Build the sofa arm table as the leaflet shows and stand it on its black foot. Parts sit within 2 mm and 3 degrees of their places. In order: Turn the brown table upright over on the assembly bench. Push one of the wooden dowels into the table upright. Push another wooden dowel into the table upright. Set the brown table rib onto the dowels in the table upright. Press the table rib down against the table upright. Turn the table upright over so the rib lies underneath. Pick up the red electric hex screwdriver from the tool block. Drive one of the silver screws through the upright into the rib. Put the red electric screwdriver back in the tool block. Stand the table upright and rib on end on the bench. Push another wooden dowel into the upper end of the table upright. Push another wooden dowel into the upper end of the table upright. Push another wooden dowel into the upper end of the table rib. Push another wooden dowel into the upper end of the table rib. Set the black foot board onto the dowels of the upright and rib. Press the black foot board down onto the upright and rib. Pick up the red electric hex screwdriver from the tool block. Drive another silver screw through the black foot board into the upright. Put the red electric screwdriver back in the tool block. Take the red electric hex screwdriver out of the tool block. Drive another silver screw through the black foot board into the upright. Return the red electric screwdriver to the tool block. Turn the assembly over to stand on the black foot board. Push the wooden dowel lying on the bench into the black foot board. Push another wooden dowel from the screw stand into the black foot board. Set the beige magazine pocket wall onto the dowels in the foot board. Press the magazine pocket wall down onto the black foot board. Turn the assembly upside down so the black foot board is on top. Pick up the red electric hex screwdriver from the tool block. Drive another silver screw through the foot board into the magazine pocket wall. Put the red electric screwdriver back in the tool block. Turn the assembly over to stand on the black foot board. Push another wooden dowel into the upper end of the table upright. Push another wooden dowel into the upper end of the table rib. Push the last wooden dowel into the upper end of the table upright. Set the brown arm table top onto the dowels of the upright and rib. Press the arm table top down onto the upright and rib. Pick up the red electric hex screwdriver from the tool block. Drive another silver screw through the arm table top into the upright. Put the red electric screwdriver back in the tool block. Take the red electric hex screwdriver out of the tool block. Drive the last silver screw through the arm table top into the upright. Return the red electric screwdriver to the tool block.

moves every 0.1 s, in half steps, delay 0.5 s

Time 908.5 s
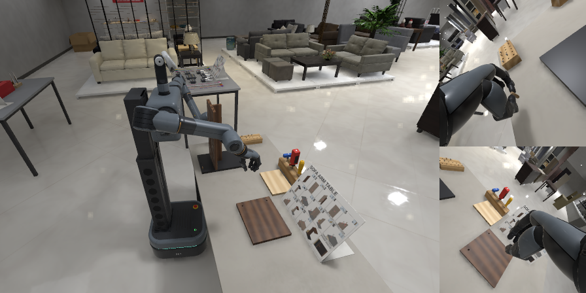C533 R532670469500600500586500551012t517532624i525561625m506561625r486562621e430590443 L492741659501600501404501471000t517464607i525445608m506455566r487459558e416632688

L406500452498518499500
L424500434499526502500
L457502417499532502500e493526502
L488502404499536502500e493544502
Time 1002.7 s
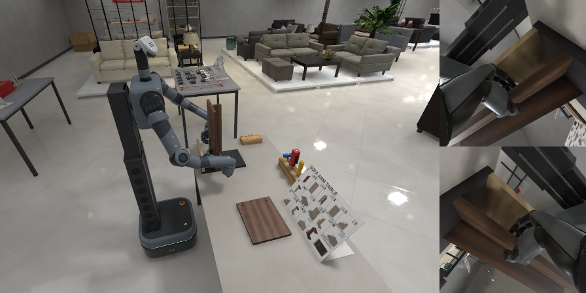C533 R487725578506500600400500506034t517521624i526572625m506572625r485573621e444674494 L478725620553500415585500553034t517479624i526428625m506428625r485427621e412660670

Rt500504500r500494500 Lt500494499i500501499m500500499r500504500
Rt500505500r500494500 Lt501481494i499512496m500506497r501508500
Rt500501500i500499500m500499500r500499500 Lt504465484i498523490m500511494r501508500
Rt502518494i499489497m500493498r500495498 Lt507454473i497531485m500517492r501507497
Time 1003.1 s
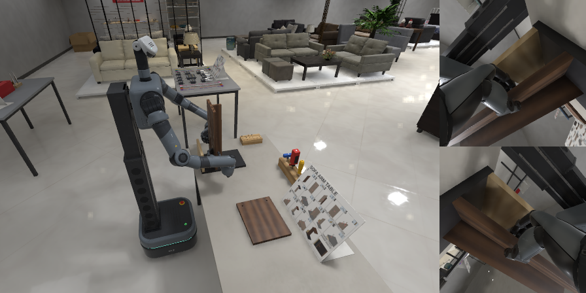C533 R487725578506500600400500506022t517526624i525565625m506565625r486566621e444674494 L477725620553500415585500553020t517473624i525436625m506436625r486434621e412660670

Rt505535484i498479492m500488495r501492497 Lr501509496
Rt507545474i498472487m500484493r501491496 Lm500515493r501509496
R502500500 Lr501507497
hold
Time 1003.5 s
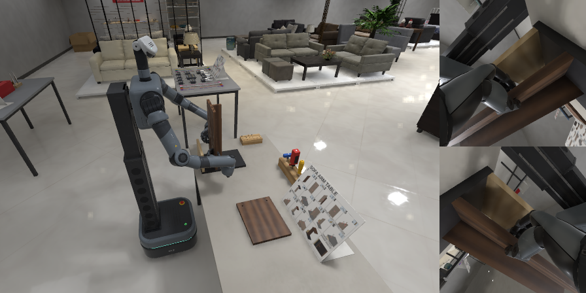C533 R487725578506500600400500506018t517530624i525564624m506565625r486562622e444674494 L477725620553500415585500553015t517469624i525438625m506437625r486439621e412660670

Ri498473487m500484493
hold
hold
R504486500 L498486502
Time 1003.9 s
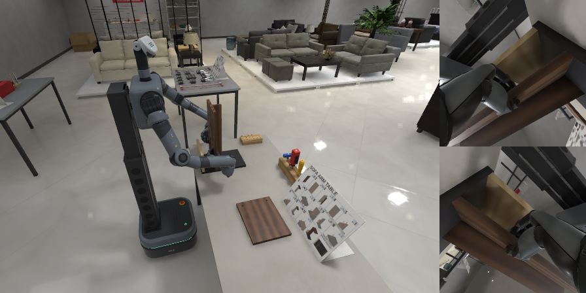C533 R487725578505500600400500505013t517533623i525562624m506563624r486561621e444674494 L477725620552500415585499552013t517468623i525439625m506438624r486439621e413660669

R510470500500504496500 L498470502500496496500
R522450501505506486500 L510450504501496486500
R530440501509506476500 L522438505505496476500e485468535
R536444500509506468500i498470486r500495498 L530444505507496466500e497472526
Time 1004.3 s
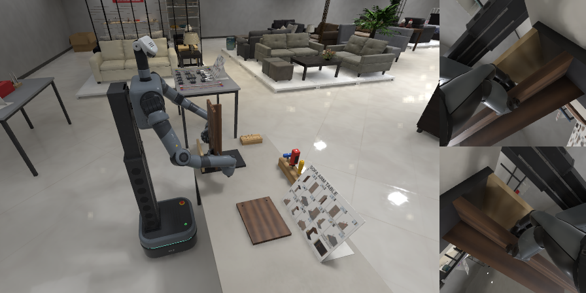C533 R487725578504500600400501504013t517533623i525562624m506563624r486562621e445674495 L477725620552500414586499552013t517468623i525439625m506438624r486439621e413660669

R542456502510506464500 L536458506506496462500i497532484m500513494r500501500
R544466504510506462500t500542475i497468485r500500501 L540468506506496462500t501457475m500512495r500501500
R544470504510506462500t499541476i497468486m500486494r500499500 L540470506508496462500
R540472502512506461500 L538472504508496460500
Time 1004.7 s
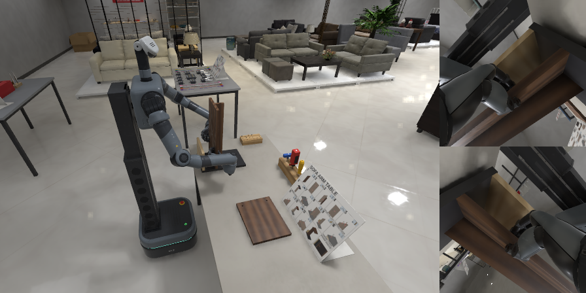C533 R489721578504499600400505504014t519533623i525564624m506563624r486559620e444673492 L479721620552499415585496552013t519468623i525438625m506439624r486442620e410657673

R538466502512508459500t499542476r500496499 L534468505508496460500t500457475m500512494r500502500
R536466502510508460500 L534468503508496462500
R536470502510508462500 L534468503506496462500
R536472502512508461500 L532472503506496460500
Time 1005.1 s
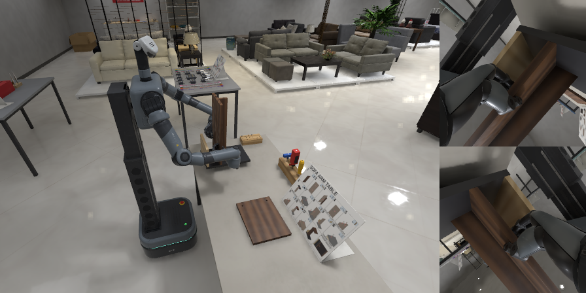C533 R498713579502491600405531504013t522534623i525565625m506562624r487555619e449671492 L488713622550490414580469551012t522468623i525437625m506441624r487446618e412653676

R534470503512508461500t498541476i497468485r500496498 L530470503506496460500t499457475r500503499
R530470503512506461500 L528470501506496460500
R528468501514506459500 L526470501506496460500
R526468501514508461500t497541476m500485493 L524470499506496460500
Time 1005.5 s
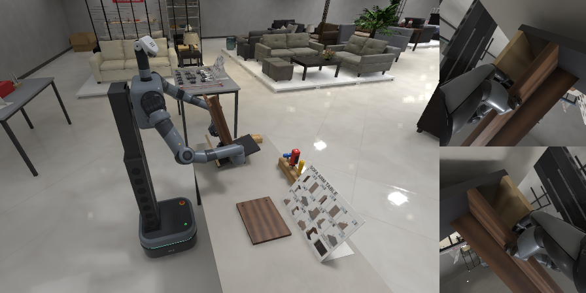C533 R506708580498484599417555507013t522534623i525565625m506562624r487555619e451669493 L496708622546484413569445547012t522467623i525437625m506440624r487446619e414652675

R526470501514508461500 L522468499504496460500t499458476r500504498
R524468499514508461500 L520468499504496460500e492498506
R520468499514506461500t498540477 L518470497504496460500e490498506
R516470499514506461500 L514468497504496460500e488502507
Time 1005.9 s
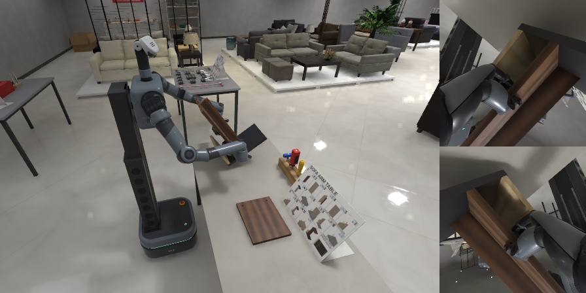C533 R512705580493478597432572511013t521534623i525565625m506562624r487555619e453668494 L502705623541478412554428543012t521467623i525437625m506440624r487446619e415652675

R514468497514508463500 L510468498504496460500e486504507
R510468498514508463500 L508466496504496460500
R508468496514506461500 L506466494504498460500t499458476
R506468496516504461500t498540478r501493497 L504466494502498460500
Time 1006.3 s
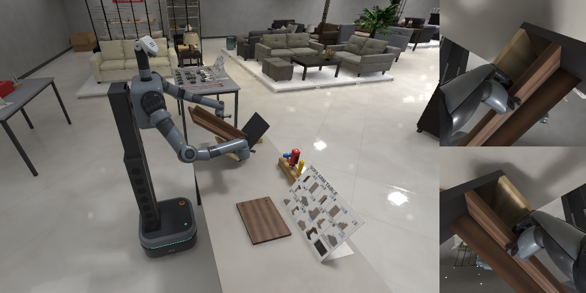C533 R518701581486474595453587517013t520534622i525565625m506563625r487556619e454668494 L507701623535474410532413538013t520467623i525437625m506439624r487445619e415651675

R504468494516504463500 L502466494502498460500
R500468494516506463500 L500466492502498460500
R498466494516506463500 L498466492502498458500
R494468492516504463500 L492466492502500460500
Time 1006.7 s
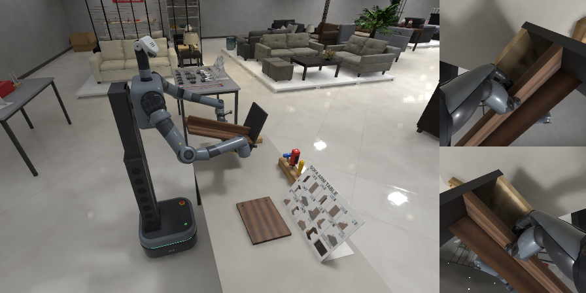C533 R521697580479472594478595523013t519534622i525565625m506563625r486557620e453669493 L510698623528472408507405531013t519467623i525437625m506439624r487444620e413651677

R492468492516502463500t501540478i497470486r501491497 L490464490502500460500t503459477r501510496
R490468492516502463500 L488464491502500460500
R486468491517502465500 L486464491500500460500
R483468489517502465500 L483464489500500460500e476512497
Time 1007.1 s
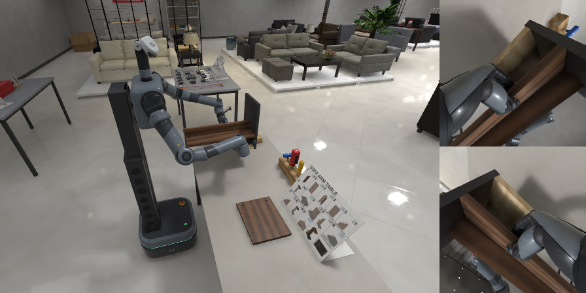C533 R522693579471472591505595530013t516534623i525564625m506563625r486559620e450670492 L511694622520472406482405524013t516467622i525437625m506438624r486441620e410652677

R481468489514502463500 L481464489500500462500e476512497
R479468489514502463500 L477464489500502462500t506459478i497532485r501510496e474516495
R477468489517500465500t505540478i498472487r501489496 L475464487500502460500e472518493
R475468487517498465500 L473462487502502460500
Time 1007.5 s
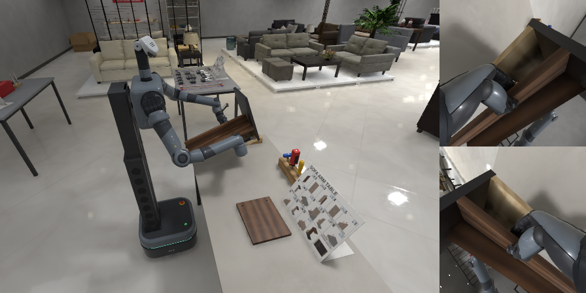C533 R521689578463475589530588537013t514534622i525564625m506563625r486560620e445672490 L510690620512475404456412517013t514467622i525437625m506437624r486440620e404654678

R473468487514498463500 L471462487502504462500
R471470485514498463500 L471464485500504462500
R469470485514498463500 L469464485500506462500
R467470485513498465500t508541478m500485493r501489495 L467464485502506462500t508458477m500515494r501510495
